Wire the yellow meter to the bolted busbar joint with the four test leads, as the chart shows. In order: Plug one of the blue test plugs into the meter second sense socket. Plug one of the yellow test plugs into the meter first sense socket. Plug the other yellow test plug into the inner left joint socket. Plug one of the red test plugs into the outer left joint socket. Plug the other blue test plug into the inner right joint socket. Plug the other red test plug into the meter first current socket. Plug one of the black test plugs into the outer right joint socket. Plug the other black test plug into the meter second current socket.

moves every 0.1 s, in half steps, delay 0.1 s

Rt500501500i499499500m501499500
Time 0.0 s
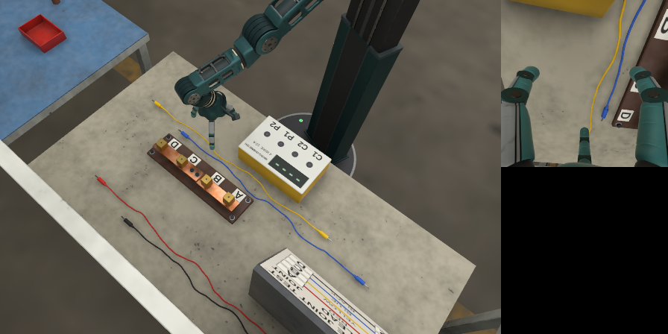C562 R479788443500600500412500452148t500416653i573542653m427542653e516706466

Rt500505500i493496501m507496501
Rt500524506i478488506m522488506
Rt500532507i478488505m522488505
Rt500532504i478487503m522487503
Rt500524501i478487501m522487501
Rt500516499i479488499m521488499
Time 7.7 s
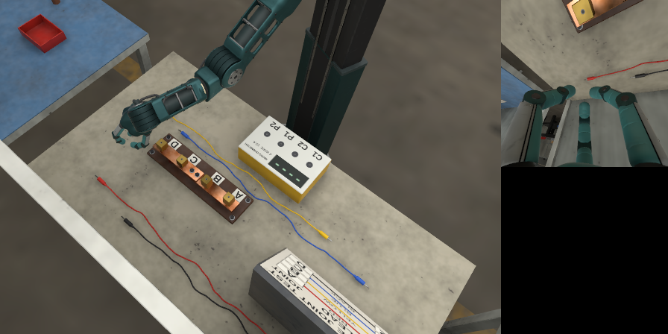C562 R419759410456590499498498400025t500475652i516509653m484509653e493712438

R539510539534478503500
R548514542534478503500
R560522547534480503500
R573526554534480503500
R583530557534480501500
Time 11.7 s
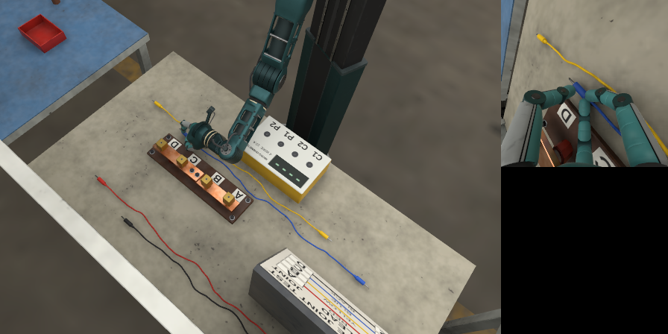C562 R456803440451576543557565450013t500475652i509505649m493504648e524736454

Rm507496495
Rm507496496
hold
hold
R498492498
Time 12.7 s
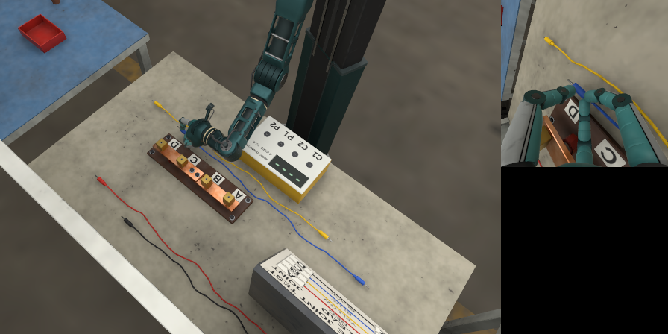C562 R456796439451576543557565450012t500475652i508505649m492504649e526738458

R500480500m511493492
hold
R500500500m512493492
hold
R500496500
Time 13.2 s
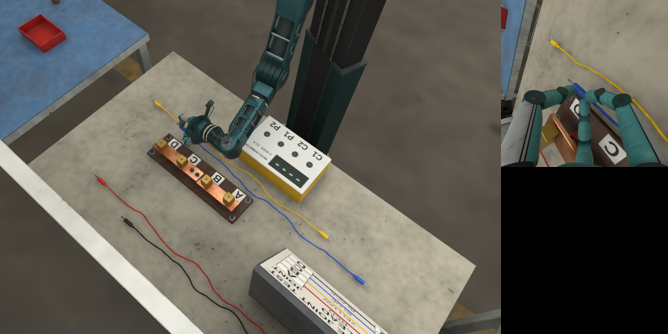C562 R456794439451576543557565450012t500475652i508505649m492504649e526738458

R500482502498502500500
R500466502494504502500
R500452504484508503500
R500442506476512504500
R498438506470514506500
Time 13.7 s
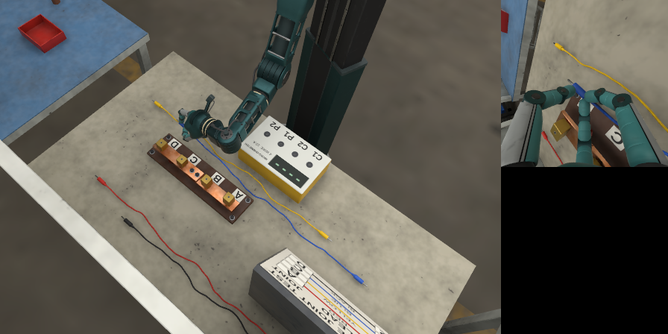C562 R456784440452579538553561441012t500475652i508505649m492504649e528740463

R498438504466516507500
R496438502465516509500
R492436497463514509500
R485434487463512509500
R472432474463510509500
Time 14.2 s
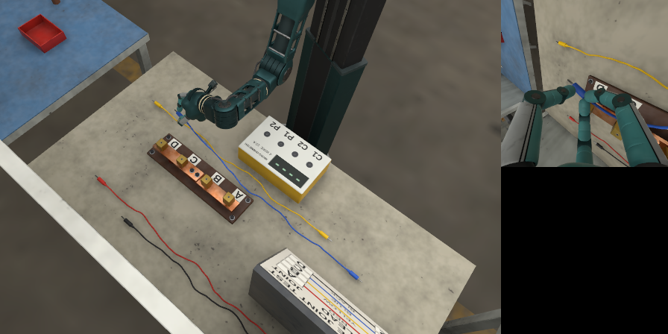C562 R454768439450585517541540418012t500475652i508505649m493504649e529741466

R454442454462508507500
R437458437462506505500
R432482433464508503500
R439500439466510501500
R452512454468510501500
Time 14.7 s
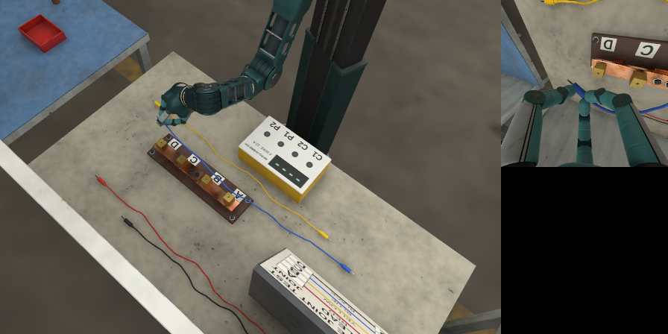C562 R440759424447584493533513406012t500475652i508505649m493504649e518736457

R463514467472508500500
R474512478478508500500
R483508483484508499500
R491506491490504499500
hold
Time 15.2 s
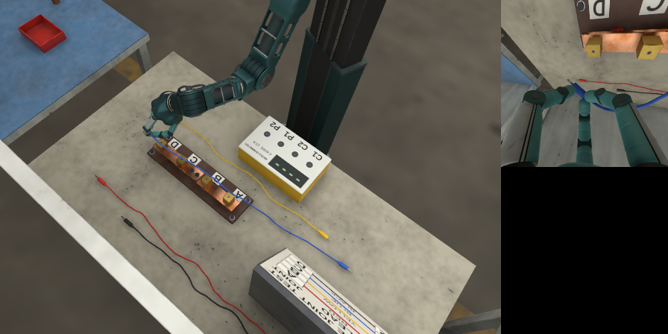C562 R433762417446582482526496404012t500475652i508505649m493504649e513733455

hold
R500500502
hold
hold
B498500501
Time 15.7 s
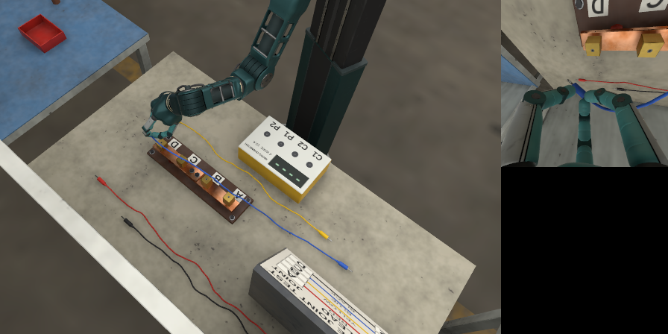C562 R433762417446582481526495404012t500475652i508505649m493504649e513734456

B491500502
B481500505
B470500508
B460500511
B451499512
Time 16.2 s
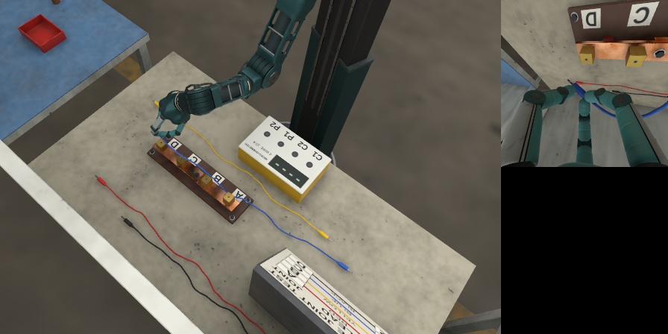C562 R444763420447583480528495404012t500475652i508505649m493504649e524733460

B444499514
B438499515
B434499516
B430499518
B428499518
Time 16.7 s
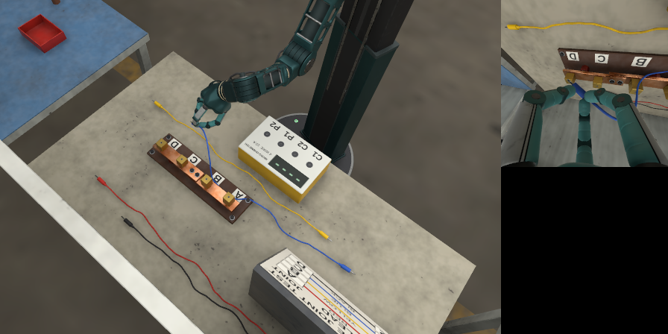C562 R476762430448582477534495406012t500475652i508505649m493504649e554734474

B428499518
B430499518
B433499517
B438499516
B444499514
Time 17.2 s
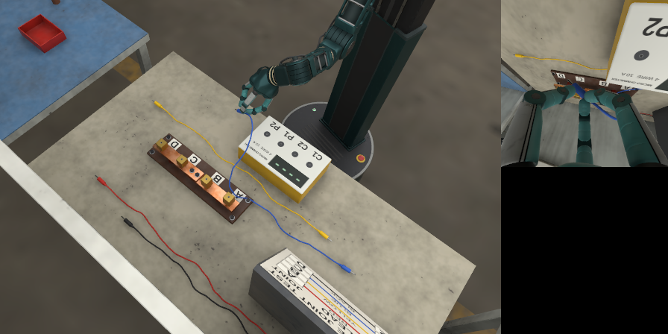C562 R512762443449582474539495408012t500475652i508505649m493504649e586734492

B451499512
B459499510
B469500507
B479500504
B490500502
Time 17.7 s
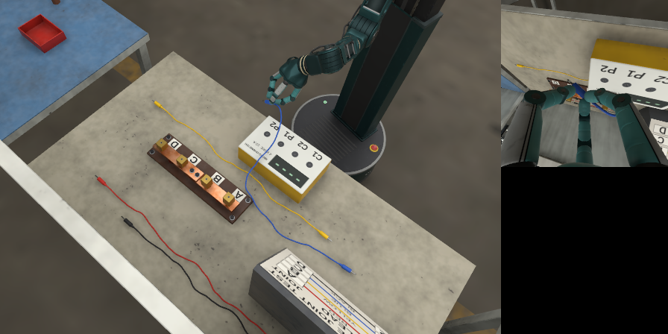C562 R531762452450582472542495410012t500475652i508505649m493504649e603734503

hold
hold
hold
hold
hold
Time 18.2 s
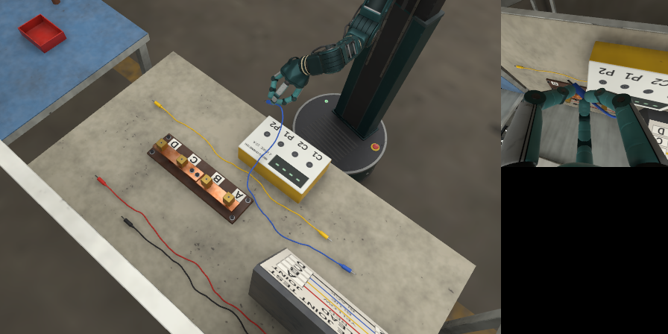C562 R531763451451582472543495410012t500475652i508505649m493504649e603734503

hold
hold
hold
R500500500494502495500
R502496502487504489500
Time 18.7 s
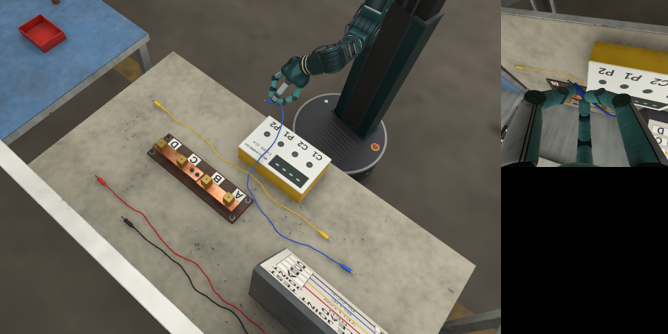C562 R531762451451583471542493410012t500475652i508505649m493504649e603734503

R502492502481506486500
R500490500478508482500
R498492494476510478500
R493494487476514476500
R488502475476516476500
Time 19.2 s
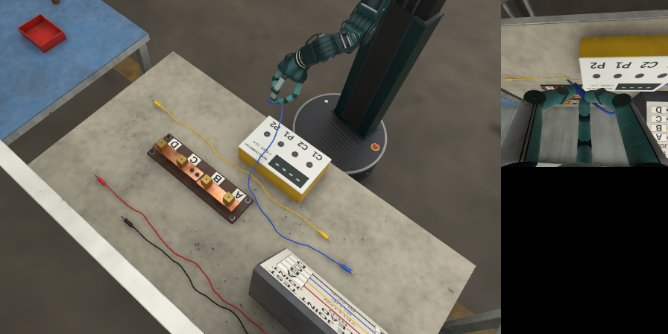C562 R531761450462583459531470410012t500475652i508505649m493504649e598732504

R483508467478516474500
R483508465480514472500
R483506463480514472500
R485506465480514472500
R485504469481512469500
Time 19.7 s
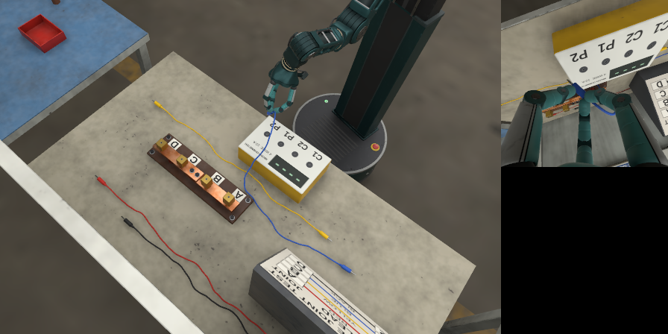C562 R527763440476582447509448415012t500475652i508505649m493504649e588725499

R488502473482510471500
R490502475482510473500
R492506479484510477500
R493510483486510481500
R495518488489506485500
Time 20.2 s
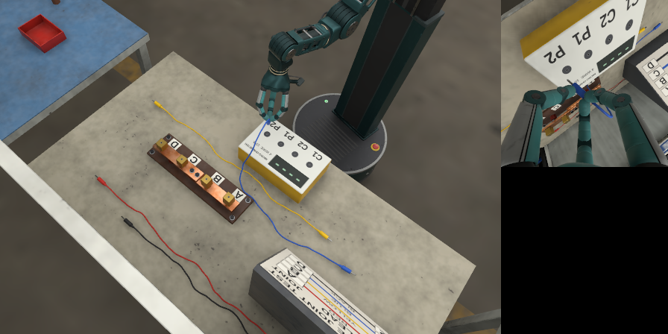C562 R525764434489577437488436424012t500475652i508505649m493504649e580719498

R495524492493504489500
R498518496
hold
hold
hold
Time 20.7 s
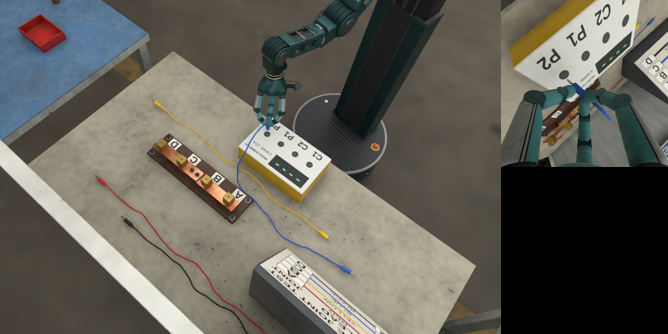C562 R525767433492576435483435426012t500475652i508505649m493504649e578718498

R502510500500500502500
R504518500500500504500
R504520500
R502514500
R498510498
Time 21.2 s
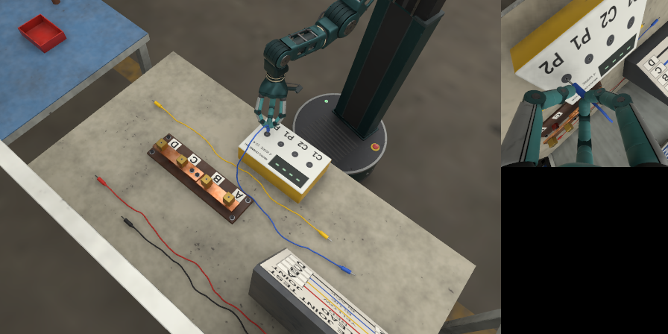C562 R525771433491576435485435426012t500475652i508505649m493504649e579719498

R498506498
R496502496
R498504498
R498504502
R503504508
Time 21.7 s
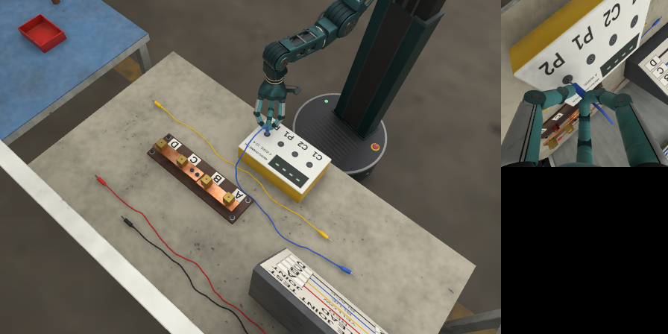C562 R525772432491576435485435426012t500475652i508505649m493504649e579718498

R503506514
R505508518
R505508514
hold
hold
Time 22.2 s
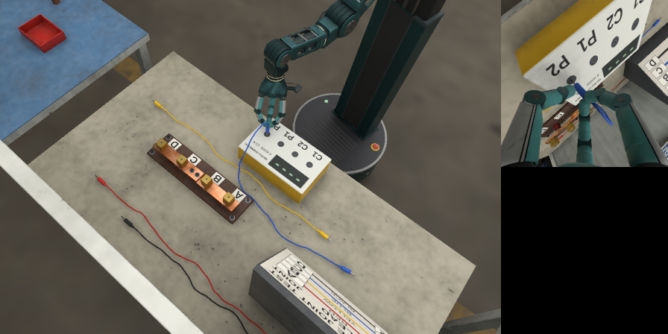C562 R525772435490575434485434427012t500475652i508505649m492504649e580720500

hold
R497494490
R494478480
R497480482
R499490492
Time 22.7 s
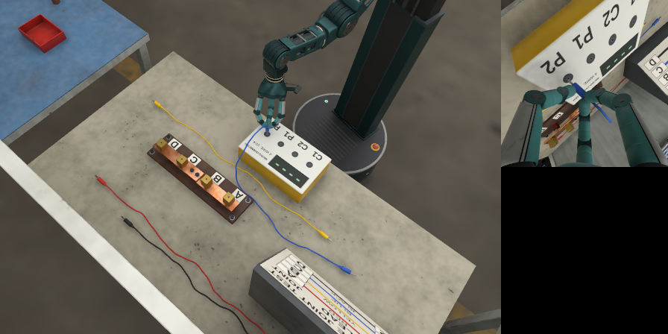C562 R524770432491576435485435426012t500475652i508505649m493504649e579718498

hold
hold
R500502502
R502504504498500502500
R502508502
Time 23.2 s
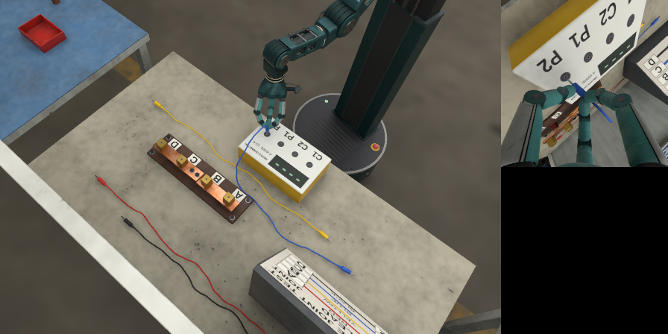C562 R525770432490575435485434426012t500475652i508505649m493504649e579718498

R502510500
R500508498
R498504498
R496504496
R496504496
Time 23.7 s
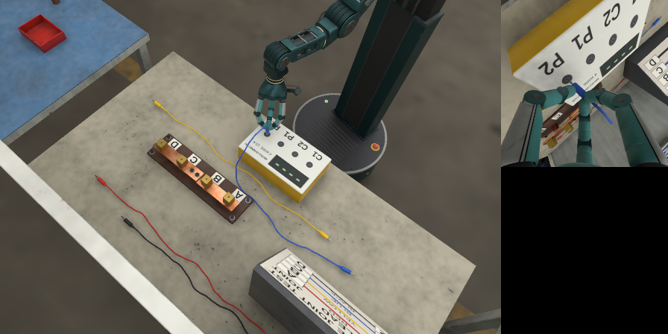C562 R524772432490575435485434426012t500475652i508505649m493504649e579718498

R498504500
R500502504
R503502508
R503500510
R503500510
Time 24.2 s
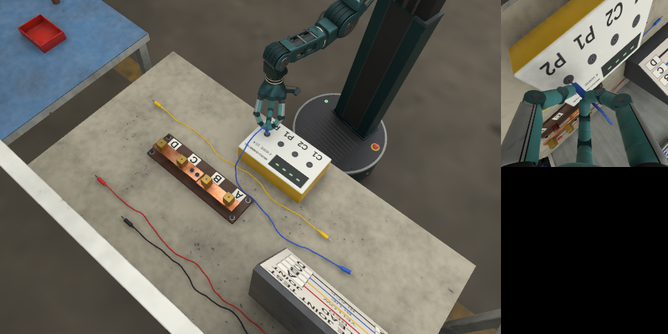C562 R525773433490575435485434426012t500475652i508505649m493504649e579719499

R503502510
R503502510
R503504510
hold
hold
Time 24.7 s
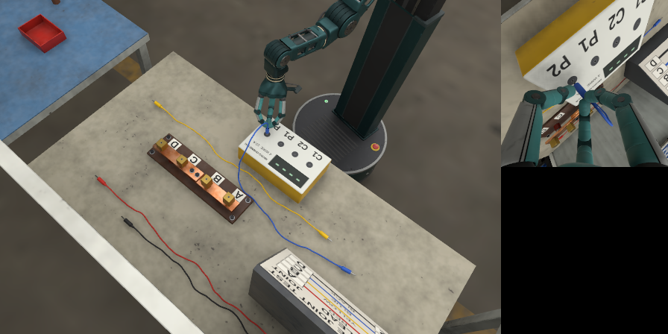C562 R525773435490575434485434427012t500475652i508505649m493504649e580721500

hold
hold
hold
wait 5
R500508500
R500516500
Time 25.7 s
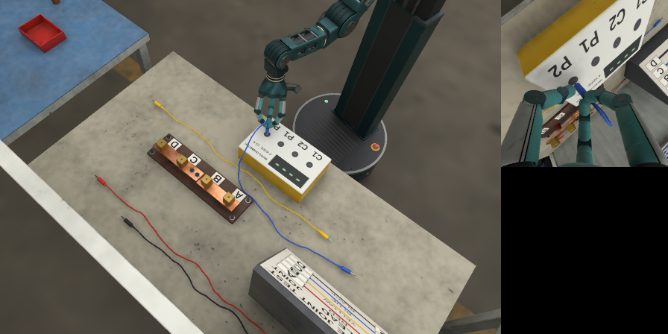C562 R525773435490575434485434427012t500475652i508505649m493504649e580721500

R502522500
R502524500
R502526500
R502532502
hold
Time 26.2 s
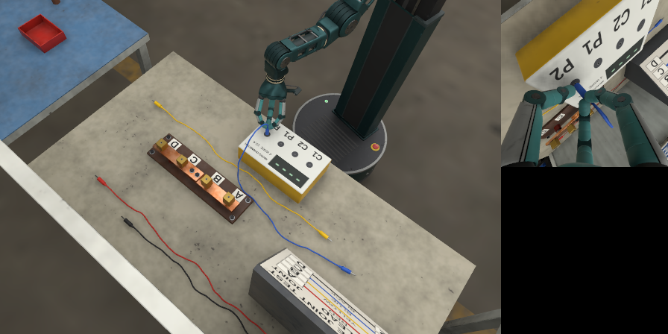C562 R525775435489574433486432428012t500475652i508505649m493504649e580721500

R500528500
hold
R500520498
R500518498
R500510498
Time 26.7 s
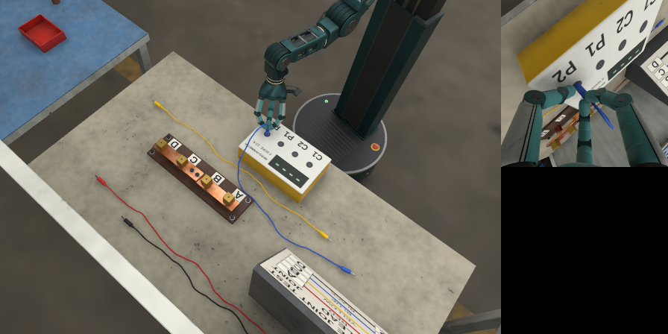C562 R525776435489574434486433427013t500475652i509505649m492504648e580721500

R500500498
R500496498
R500494498
R500494498
hold
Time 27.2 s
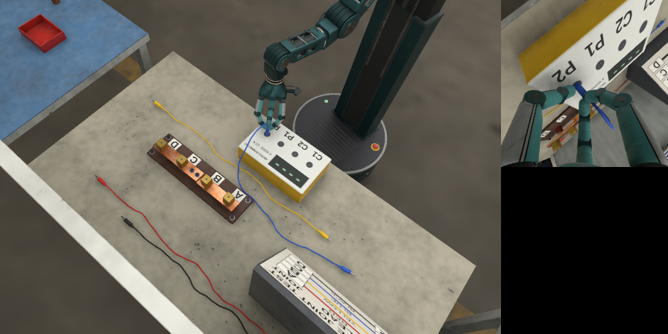C562 R525776435490575435485434426013t500475652i508505649m492504649e581721500

hold
Ri509505499m491505499
hold
Ri509505499m491505499
Ri508504501m493504501
